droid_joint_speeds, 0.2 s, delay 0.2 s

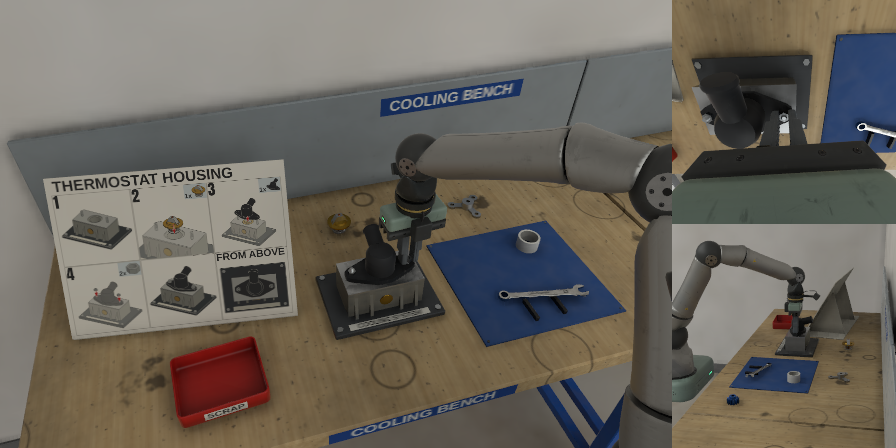R joints 18 26 49 97 -21 67 -147, 513 163 952, 0 0 -100, 7 -100 0, 12. Torso joints 402. Camera -142 477 1657, 73 -19 -66, -26 -96 -1

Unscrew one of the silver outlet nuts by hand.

[0.00, 0.00, 0.00, 0.00, 0.00, 0.00, -0.01, 0.75, 0.000]
